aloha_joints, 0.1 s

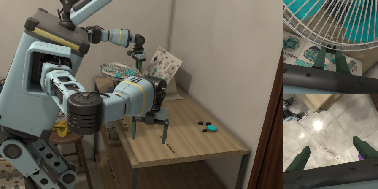R joints 103 76 -80 121 88 -91 -25, 400 -370 191, -1 1 -100, 94 -34 -1, 104. L joints 108 64 -91 60 90 -80 -166, 540 595 156, 6 2 -100, -31 95 0, 23. Torso joints 437. Base. Camera 154 -1308 754, 20 91 -37, 98 -19 7
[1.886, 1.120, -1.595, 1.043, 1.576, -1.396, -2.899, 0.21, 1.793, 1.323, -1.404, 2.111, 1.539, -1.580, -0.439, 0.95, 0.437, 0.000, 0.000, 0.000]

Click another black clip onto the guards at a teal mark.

[1.874, 1.114, -1.599, 1.033, 1.582, -1.390, -2.905, 0.12, 1.797, 1.317, -1.402, 2.109, 1.541, -1.586, -0.436, 0.95, 0.436, 0.000, 0.000, 0.000]
